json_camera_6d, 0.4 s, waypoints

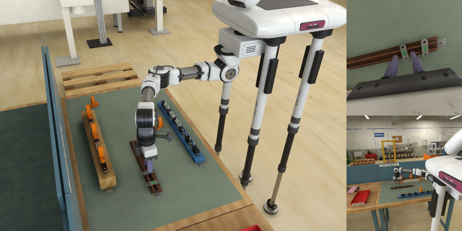R -97 193 1178, 0 82 57, 35 53 -77, 34. Base. Camera 1738, 1 -82 -57
{"arm": {"position": [-0.097, 0.193, 1.178], "rotation": [0.937, -0.200, 0.287, 0.350, 0.532, -0.771], "gripper": 0.034}, "base": [0.000, 0.000, 0.000]}

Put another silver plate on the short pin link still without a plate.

{"arm": {"position": [-0.097, 0.214, 1.192], "rotation": [0.931, -0.204, 0.302, 0.364, 0.527, -0.768], "gripper": 0.034}, "base": [0.000, 0.000, 0.000]}
